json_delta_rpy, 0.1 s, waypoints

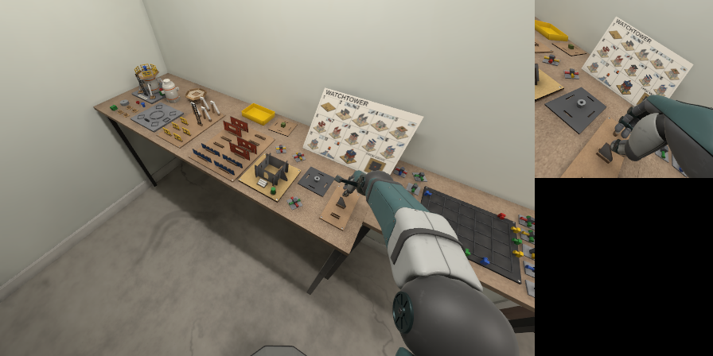R 228 714 106, -18 11 -98, 51 86 0, 14, tips 15 33 125, 24 61 125, 6 61 125. Base. Head 91 50. Camera -63 250 732, -1 64 -77, 100 1 0

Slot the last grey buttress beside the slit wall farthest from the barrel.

{"arm": {"position": {"x": -0.5, "y": 1.2, "z": -0.1}, "rotation": {"roll": 0.1, "pitch": 0.1, "yaw": 0.3}, "grip": 0.13, "thumb": {"thumb_x": 0.0, "thumb_y": -0.3, "thumb_z": 0.3}, "index": {"index_x": 0.0, "index_y": 0.2, "index_z": 0.0}, "middle": {"middle_x": 0.0, "middle_y": 0.0, "middle_z": 0.3}}, "base": {"forward": -1.9, "left": 0.0, "turn_left": -0.6}, "head": {"pan": -0.1, "tilt": 0.0}}
